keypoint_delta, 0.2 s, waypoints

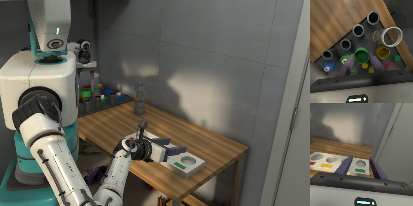R 95 567 960, 66 31 69, 72 0 -69, 68. L -374 597 1603, 0 100 0, -96 1 -28, 58. Camera 1547, 1 38 92, 100 -4 0

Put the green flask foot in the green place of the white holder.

R500500500 L513468481510499503489501496
